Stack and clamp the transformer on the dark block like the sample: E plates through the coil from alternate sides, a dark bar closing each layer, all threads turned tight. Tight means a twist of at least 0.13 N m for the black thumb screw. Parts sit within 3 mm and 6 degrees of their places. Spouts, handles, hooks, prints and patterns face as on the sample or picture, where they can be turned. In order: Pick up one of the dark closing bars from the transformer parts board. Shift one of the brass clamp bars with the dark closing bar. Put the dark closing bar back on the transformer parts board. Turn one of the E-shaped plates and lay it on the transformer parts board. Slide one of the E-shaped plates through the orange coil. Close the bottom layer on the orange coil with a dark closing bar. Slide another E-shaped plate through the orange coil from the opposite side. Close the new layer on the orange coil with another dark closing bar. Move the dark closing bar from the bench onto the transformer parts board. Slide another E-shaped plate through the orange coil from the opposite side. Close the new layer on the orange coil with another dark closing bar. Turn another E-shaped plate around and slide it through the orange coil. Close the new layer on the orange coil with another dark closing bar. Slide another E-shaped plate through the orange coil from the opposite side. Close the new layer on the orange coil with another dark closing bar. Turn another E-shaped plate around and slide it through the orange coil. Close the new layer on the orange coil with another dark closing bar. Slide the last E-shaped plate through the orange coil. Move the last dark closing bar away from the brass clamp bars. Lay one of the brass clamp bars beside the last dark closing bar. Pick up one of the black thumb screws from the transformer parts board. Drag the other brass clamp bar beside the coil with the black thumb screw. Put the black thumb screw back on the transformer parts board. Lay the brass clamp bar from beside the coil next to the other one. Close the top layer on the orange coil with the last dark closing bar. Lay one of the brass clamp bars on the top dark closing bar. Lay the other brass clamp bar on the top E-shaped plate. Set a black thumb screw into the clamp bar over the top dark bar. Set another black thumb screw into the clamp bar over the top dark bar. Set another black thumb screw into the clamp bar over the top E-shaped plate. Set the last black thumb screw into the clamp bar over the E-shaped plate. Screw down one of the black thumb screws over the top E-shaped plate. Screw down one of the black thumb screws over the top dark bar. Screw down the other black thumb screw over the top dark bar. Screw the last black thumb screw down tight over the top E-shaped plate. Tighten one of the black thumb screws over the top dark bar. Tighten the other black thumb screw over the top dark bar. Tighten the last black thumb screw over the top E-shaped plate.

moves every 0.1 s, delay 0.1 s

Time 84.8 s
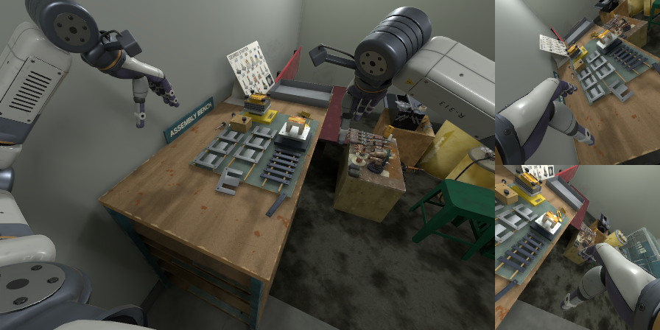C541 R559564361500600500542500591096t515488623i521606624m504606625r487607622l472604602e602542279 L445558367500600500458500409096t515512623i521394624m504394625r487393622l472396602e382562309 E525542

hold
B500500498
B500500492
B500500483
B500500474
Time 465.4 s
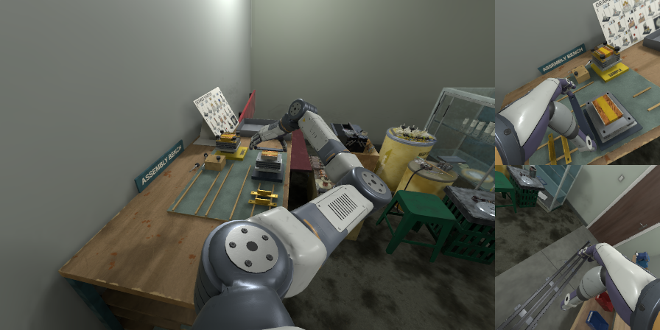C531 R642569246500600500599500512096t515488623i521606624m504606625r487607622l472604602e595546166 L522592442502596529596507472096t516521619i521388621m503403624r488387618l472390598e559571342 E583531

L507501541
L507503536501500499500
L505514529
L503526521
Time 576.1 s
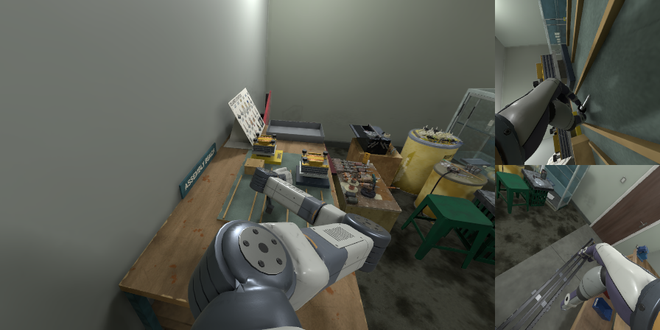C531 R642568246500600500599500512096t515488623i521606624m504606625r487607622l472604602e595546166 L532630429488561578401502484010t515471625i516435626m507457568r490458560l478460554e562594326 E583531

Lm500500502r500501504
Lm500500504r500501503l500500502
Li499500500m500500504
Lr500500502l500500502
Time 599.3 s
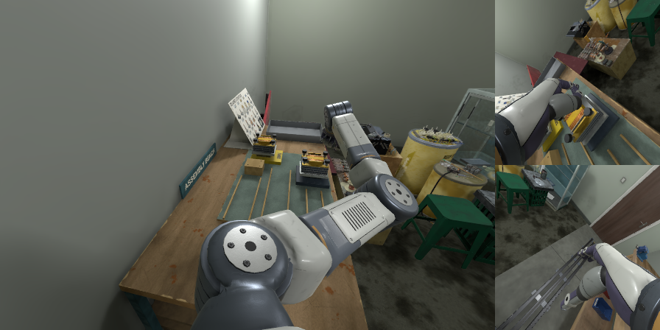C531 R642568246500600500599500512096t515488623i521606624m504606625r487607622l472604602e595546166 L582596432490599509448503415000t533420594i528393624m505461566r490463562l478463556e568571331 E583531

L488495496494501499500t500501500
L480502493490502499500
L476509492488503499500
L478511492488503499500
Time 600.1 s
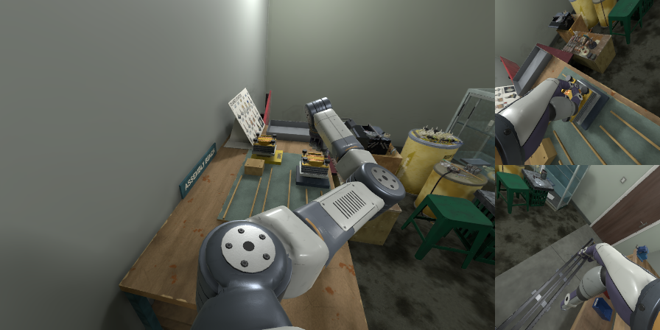C531 R642568246500600500599500512096t515488623i521606624m504606625r487607622l472604602e595546166 L571600427492599489443486419000t533422595i528394624m505460564r490462559l478462555e565568337 E583531

L500503500
hold
hold
hold
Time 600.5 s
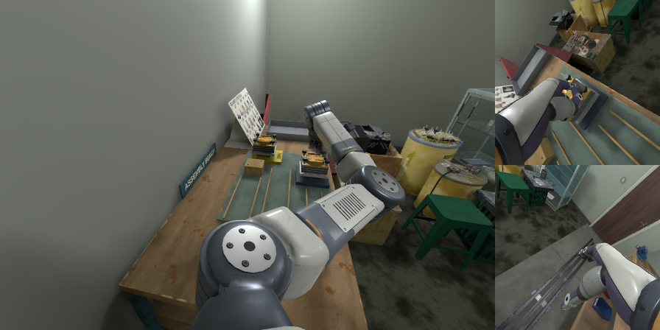C531 R642568246500600500599500512096t515488623i521606624m504606625r487607622l472604602e595546166 L571601427492599489443486419000t533422595i528394624m505460564r490462559l478462555e565569336 E583531

hold
L506503492e506501492
L511506485500499500500e511504484
L509505481i502497498e512504482
L502504480i503500499
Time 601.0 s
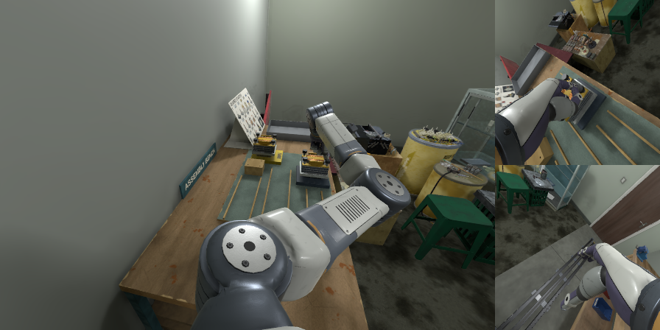C531 R642568246500600500599500512096t515488623i521606624m504606625r487607622l472604602e595546166 L572602425493599489444487418000t533422595i525389622m505460564r490462559l478462555e567570333 E583531

L492501483i502510502
L482498490i501507501
L479495502
L481495511i500498497
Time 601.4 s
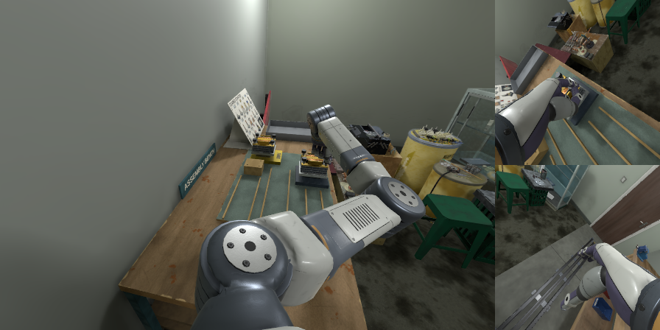C531 R642568246500600500599500512096t515488623i521606624m504606625r487607622l472604602e595546167 L570602419492599489443487419000t533422595i530393622m505460564r490462559l478462555e569571329 E583531

L491497516i499498499
L501499516i499500501
L510501511i499501502
L515503506i499500501
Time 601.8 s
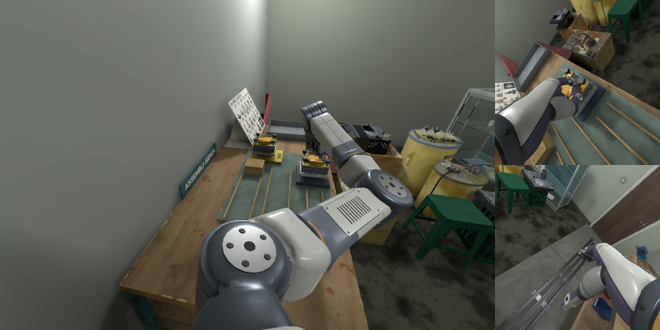C531 R642568246500600500599500512096t515488623i521606624m504606625r487607622l472604602e595546166 L567601424492599489443486419000t533422595i529391620m505460564r490462559l478462555e566569334 E583531

L517505498i500499500
L516506491
L510504485i502499500
L502501482
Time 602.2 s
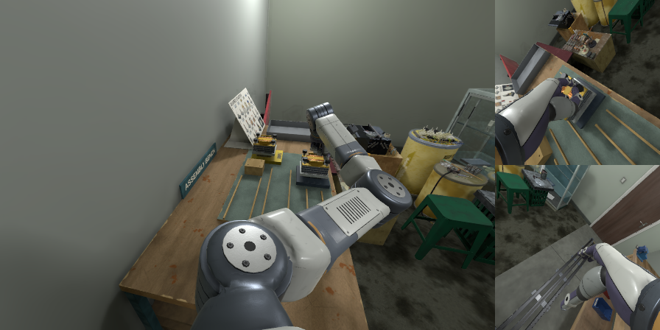C531 R642568246500600500599500512096t515488623i521606624m504606625r487607622l472604602e595546166 L573603424492599489444487418000t533422595i527387620m505460564r490462559l478462555e567570333 E583531

L491498485i501505502
L482496492i500505502
L479495502i498505502
L481495511i497504502
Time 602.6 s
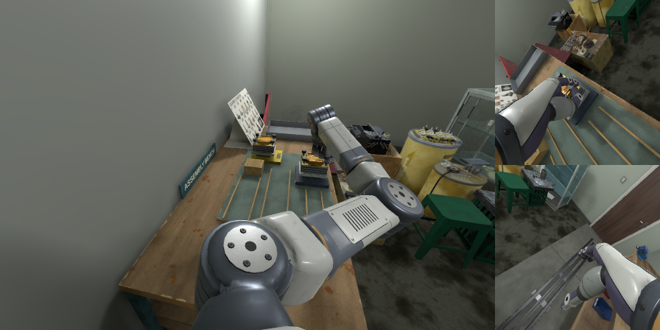C531 R642568246500600500599500512096t515488623i521606624m504606625r487607622l472604602e595546167 L570602419492599489443487419000t533422595i532389621m505460564r490462559l478462555e569572329 E583531

L489496517i496501501
L499499517i498499500
L510502512i499498499e496493508
L516504506
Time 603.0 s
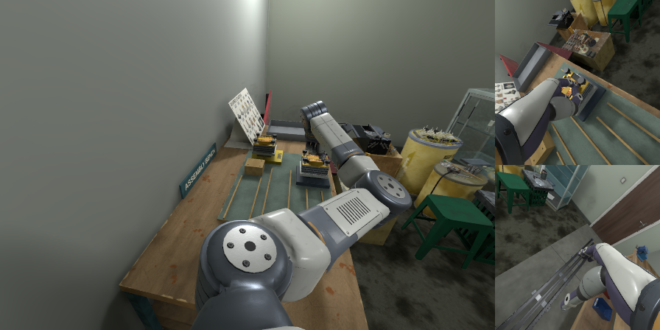C531 R642568246500600500599500512096t515488623i521606624m504606625r487607622l472604602e595546166 L566601424492599489443486419000t533422595i529392623m505460564r490462559l478462555e566570334 E583531

L518505497
L515505490
L509503485i502501500
L501501483
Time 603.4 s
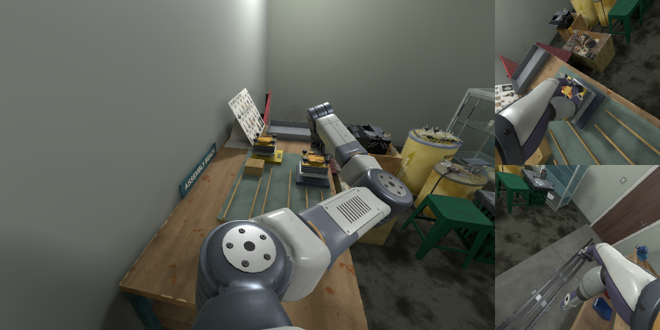C531 R642568246500600500599500512096t515488623i521606624m504606625r487607622l472604602e595546166 L573603424492599489444487418000t533422595i527387620m505460564r490462559l478462555e567570332 E583531

L490498486
L482496492i500505502
L479494502
L481494510i497503502
